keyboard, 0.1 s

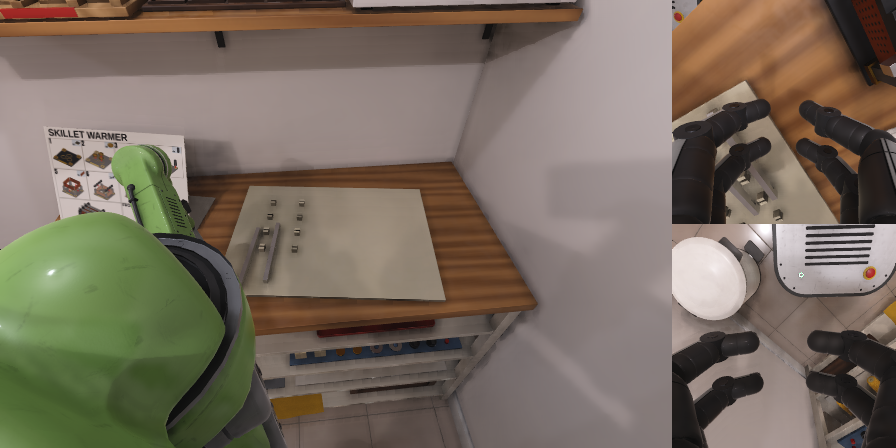R 239 833 -92, 1 100 0, -78 0 63, 34, tips 19 -25 130, 18 25 131, -18 25 131, -18 -25 130. L -358 597 480, -2 100 0, -85 -2 53, 22, tips 18 19 146, 18 -19 146, -18 -19 146, -18 19 146. Base. Head 39 46. Camera 1601, 0 72 70, 100 0 0

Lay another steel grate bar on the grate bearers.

L> d22 f5 w1 q5
